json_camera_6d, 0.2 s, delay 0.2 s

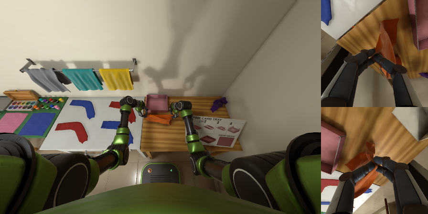R 107 74 934, -6 57 82, 59 68 -44, 0, tips 0 -6 142, 12 6 144, -12 6 145. L -132 72 933, 28 69 67, 62 -66 42, 0, tips 0 6 146, 12 -4 148, -12 -5 147. Base. Head 0 57. Camera 1019, 0 -54 -84
{"right": {"position": [0.107, 0.074, 0.934], "rotation": [0.808, -0.453, 0.377, 0.587, 0.681, -0.438], "gripper": 0.000, "thumb": [0.000, -0.006, 0.142], "index": [0.012, 0.006, 0.144], "middle": [-0.012, 0.006, 0.145]}, "left": {"position": [-0.132, 0.072, 0.933], "rotation": [-0.736, -0.297, 0.609, 0.618, -0.663, 0.423], "gripper": 0.000, "thumb": [0.000, 0.006, 0.146], "index": [0.012, -0.004, 0.148], "middle": [-0.012, -0.005, 0.147]}, "base": [0.000, 0.000, 0.000], "head": [-0.001, 1.002]}

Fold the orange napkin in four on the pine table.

{"right": {"position": [0.106, 0.138, 0.941], "rotation": [0.810, -0.472, 0.349, 0.586, 0.681, -0.440], "gripper": 0.000, "thumb": [0.000, 0.007, 0.135], "index": [0.012, -0.004, 0.140], "middle": [-0.012, -0.005, 0.140]}, "left": {"position": [-0.132, 0.135, 0.941], "rotation": [-0.744, -0.317, 0.588, 0.617, -0.664, 0.423], "gripper": 0.000, "thumb": [0.000, -0.018, 0.133], "index": [0.012, 0.015, 0.138], "middle": [-0.012, 0.015, 0.137]}, "base": [0.000, 0.000, 0.000], "head": [0.000, 1.002]}
